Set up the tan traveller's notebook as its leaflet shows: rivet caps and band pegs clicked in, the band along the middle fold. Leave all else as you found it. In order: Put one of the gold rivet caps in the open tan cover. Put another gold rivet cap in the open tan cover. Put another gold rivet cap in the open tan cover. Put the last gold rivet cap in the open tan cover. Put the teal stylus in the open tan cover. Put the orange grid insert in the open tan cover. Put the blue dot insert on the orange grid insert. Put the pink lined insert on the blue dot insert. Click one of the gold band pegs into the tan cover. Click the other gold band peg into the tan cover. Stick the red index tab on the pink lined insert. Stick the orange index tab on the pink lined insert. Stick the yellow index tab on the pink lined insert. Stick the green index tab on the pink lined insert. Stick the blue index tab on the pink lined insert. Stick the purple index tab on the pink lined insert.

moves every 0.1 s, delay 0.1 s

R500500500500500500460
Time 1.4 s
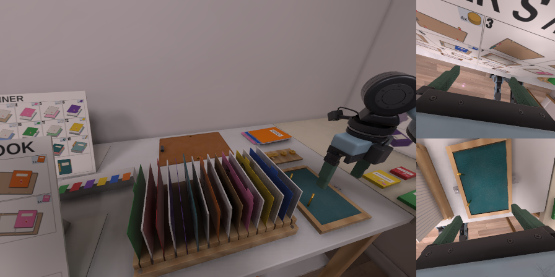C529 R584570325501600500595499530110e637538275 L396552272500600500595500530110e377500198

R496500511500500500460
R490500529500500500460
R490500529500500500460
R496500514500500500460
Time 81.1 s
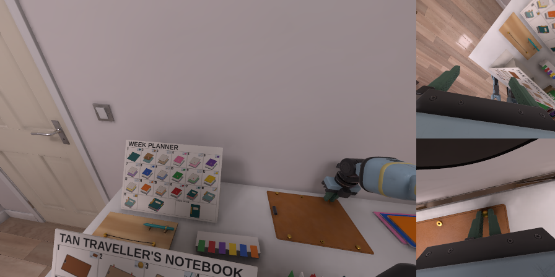C529 R639647372502599514599501484013e626562294 L391556289501600501595499530110e380498214

hold
R501501500
R501499500
R501491500
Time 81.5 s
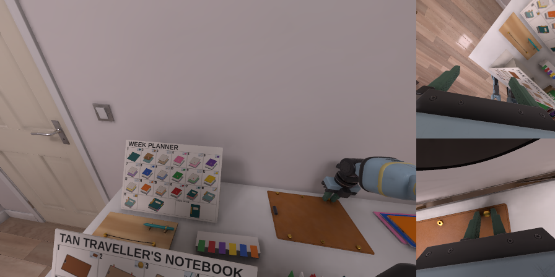C529 R639647371502599513599500484024e626562294 L391556289501600501595499530110e380498214

R497483500500499500500
R478484495500496499500
R458488489499492499500e510486489
R450491486499490499500
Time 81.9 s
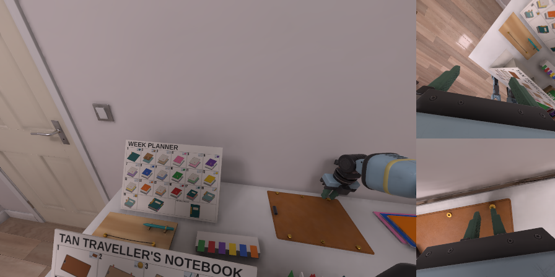C529 R630641369502599513600499490024e630557291 L391556290501600501595499530110e380498214

R449492486499490499500
R449493486498490499500
R450492486498490500500
R449491486499489500500
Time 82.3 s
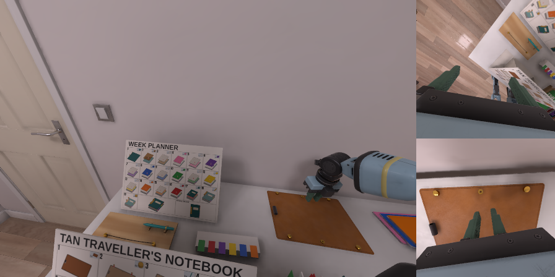C529 R610638364502599512600498504024e631556289 L391556290501600500595499530110e380498214

R450491487499490499500
R449492487498490499500e492496511
R449494487498490499500e488496516
R449494488499489499500
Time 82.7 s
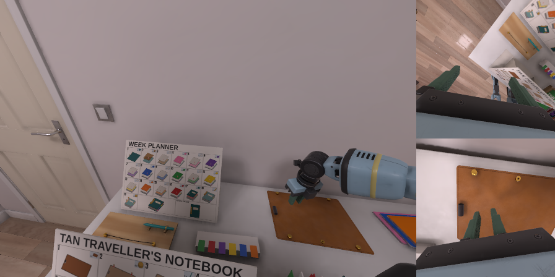C529 R585633357502599511598496522024e628554293 L391556289501600500595499530110e380498214

R449495487499489500500
R449495488498490500500
R449496489498490499500
R448496489499489499500e474498523
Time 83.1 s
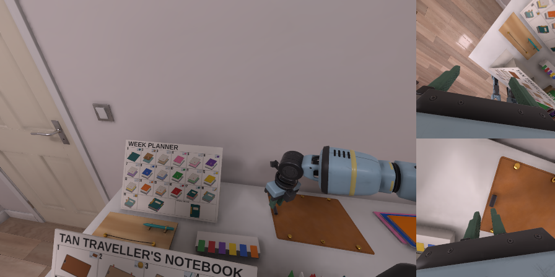C529 R561631352501600509593495537024e619555302 L391556289501600501595499530110e380497214

R449496489499489500500e472497523
R449495489499490500500
R449496488498490499500
R448496490499489499500
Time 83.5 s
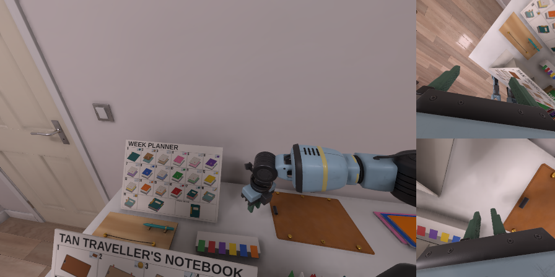C529 R539629347501600508585495552024e606554312 L391556289501600501595499530110e380497214

R449499490499489500500
R449502491499486500500e460501517
R449504493499482500500e456500516
R447505493498480500500
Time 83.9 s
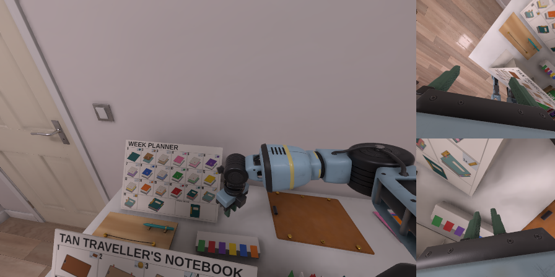C529 R518629344500600506574495567024e592555318 L391556289501600501595499530110e380498214

R448508493498480500500
R449508494499480500500
R449508494499480500500e451506503
R449508493499480500500e450506500
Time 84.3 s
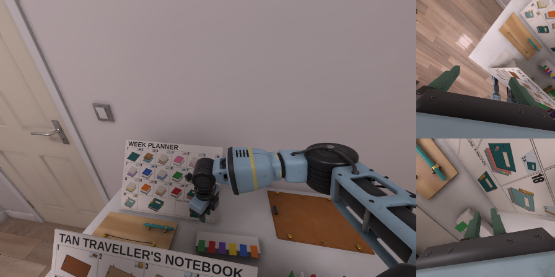C529 R495633341500600503550497586024e571558323 L391556289501600500595499530110e380498214

R448508494499480500500e449508497
R449509494498481500500e448510493
R452507494499482500500e451508489
R470504496500488500500
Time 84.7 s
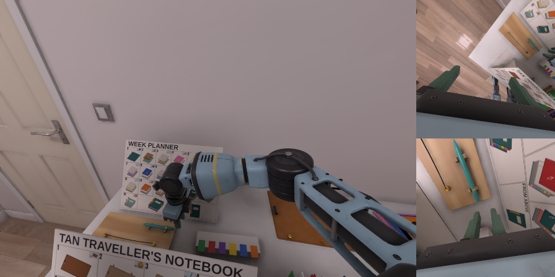C529 R472636338500600500522500598024e548562321 L391556289501600500595499530110e380498214

R491502499
hold
hold
hold
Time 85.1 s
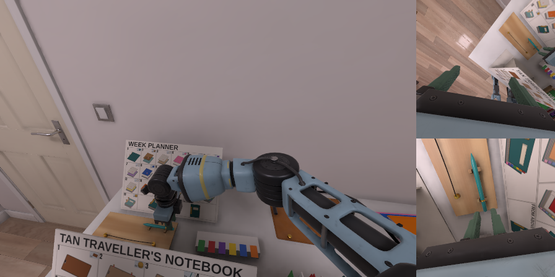C529 R467637337500600500515500599024e540563319 L391556290501600500595499530110e379498214

hold
R503507499
R505514499
R504514499
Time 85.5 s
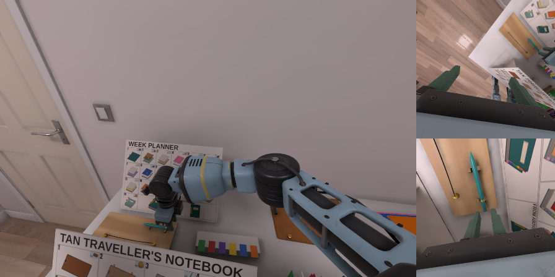C529 R469640337500600500515500599024e541565319 L391556290501600501595499530110e380498214

R502510500
R501509499
R500508499
R499504500
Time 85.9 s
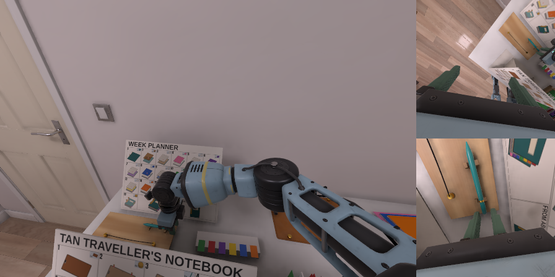C529 R469644337500600500515500599024e541567319 L391556290501600501595499530110e380498214

hold
hold
R496500500
R492500500
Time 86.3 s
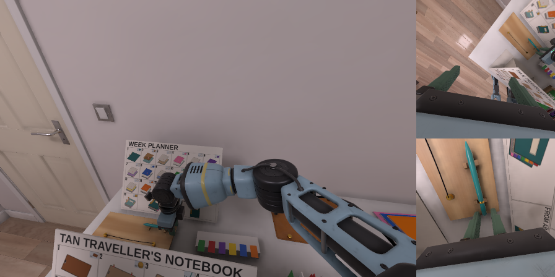C529 R468645337500600500515500599024e540568318 L391556290501600501595499530110e380498214

R494500500
hold
hold
R500500500500500500476
hold
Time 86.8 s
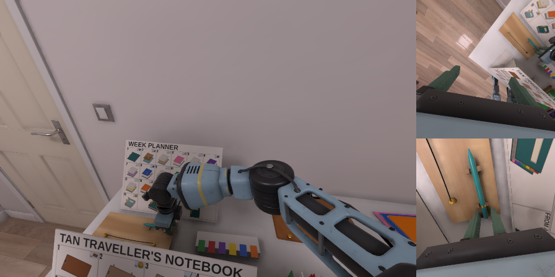C529 R467645337500600500515500599024e538568318 L391556290501600501595499530110e380498214

hold
hold
R501498500500501500500
R505488499500502500500
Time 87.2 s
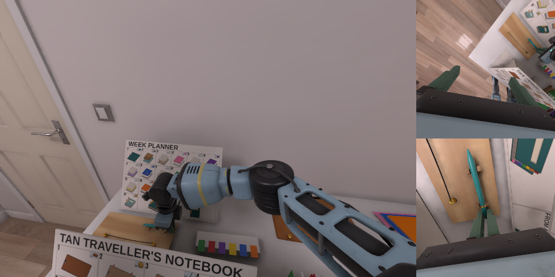C529 R467645337500600500515500599008e538568318 L391556290501600501595499530110e380498214

R513477496500503500500
R529478491500508500500e534482512
R544485486499513500500e548485512
R551489484499515500500e553489508
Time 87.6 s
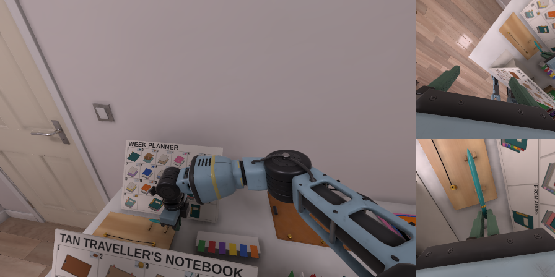C529 R476636334499600501525499597008e547562321 L391556289501600500595499530110e380497214

R552489484499515499500e553490503
R552489483499515499500e552491499
R551490484499515500500e552492496
R552492486499517500500e552493492
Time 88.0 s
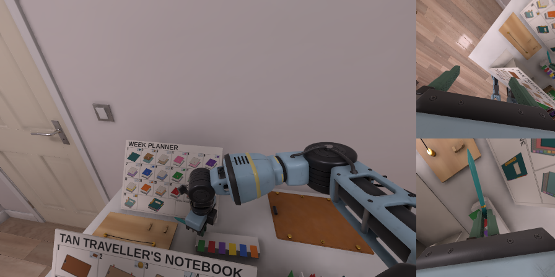C529 R499631327499600501546500589008e570558323 L391556290501600501595499530110e380498214

R553495489499519499500
R554498493499523499500
R554502495499527499500
R554503497499528500500
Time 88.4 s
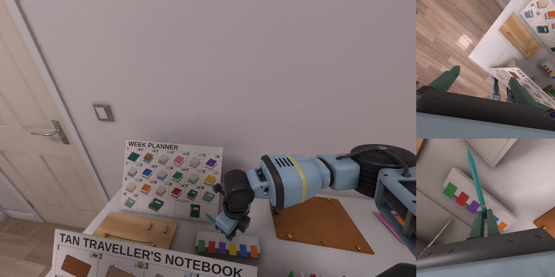C529 R522629323500600500572500569008e594556318 L391556289501600501595499530110e380498214

R553504498500528500500e549498471
R553506498500528499500e544497469
R552508498499526499500e542499466
R552512498499525500500e538500464
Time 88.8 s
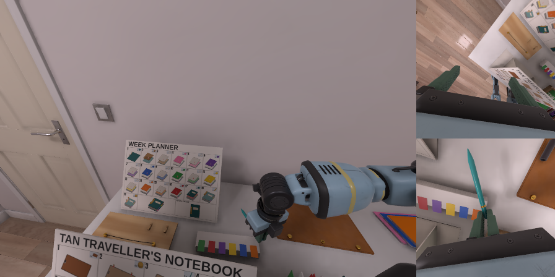C529 R549632322500600500596500528008e620556301 L391556290501600501595499530110e380498214

R552514499500525500500
R551514499500524500500
R547514498500523499500
R532515499500515499500
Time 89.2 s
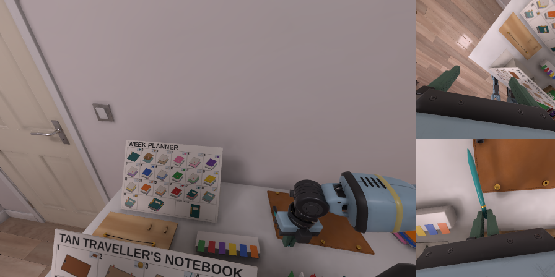C529 R571638321500600500600500491008e634555285 L391556289501600501595499530110e380498214

R516514500500507500500
R505508500
R501503500
hold
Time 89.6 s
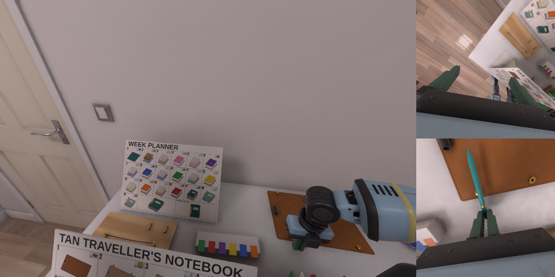C529 R576642320500600500599500484008e635556283 L391556289501600501595499530110e380498214

hold
hold
R487501504
R475503508500501500500
R478507508
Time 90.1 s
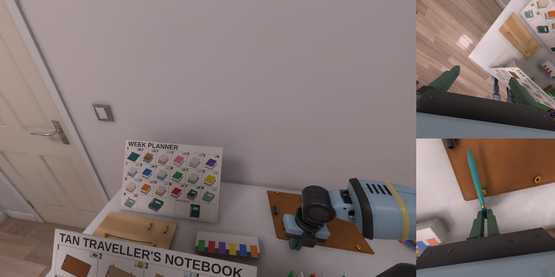C529 R572643322500600500599500484008e634556285 L391556289501600501595499530110e380498214

R487510506
R496508505
R500504506
R501501509
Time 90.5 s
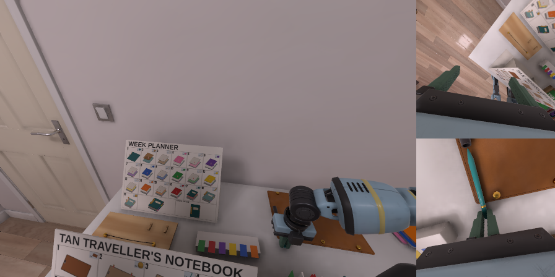C529 R567646325500600500599500484008e628559292 L391556289501600501595499530110e380498214

R501500511
R502500512
R502500511
R502500507e497497504
